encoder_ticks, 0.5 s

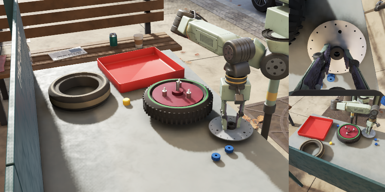R joints 40 108 -70 131 -64 92 28, 507 171 922, 0 0 -100, -93 38 0, 29. Torso joints 599. Camera 1036 962 1547, -25 -83 -49, -95 31 -4
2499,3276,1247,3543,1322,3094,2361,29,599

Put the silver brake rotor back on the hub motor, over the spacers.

2549,3319,1392,3415,1432,3231,2266,0,599
